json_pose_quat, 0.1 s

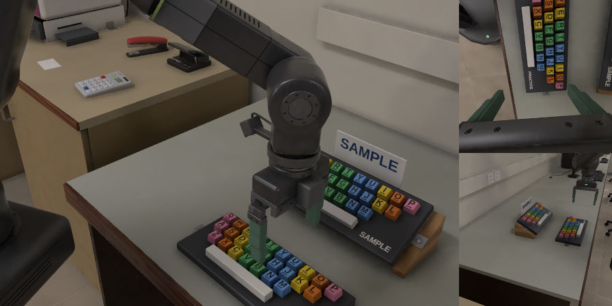R 169 -523 167, 0 0 -100, 90 -44 0, 110. Base. Camera -381 -640 654, 79 30 -53, 35 -94 0
{"arm": {"position": [0.169, -0.523, 0.167], "rotation": [0.001, 0.849, 0.528, 0.000], "gripper": 0.110}, "base": [0.000, 0.000, 0.000]}

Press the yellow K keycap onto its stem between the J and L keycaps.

{"done": true}
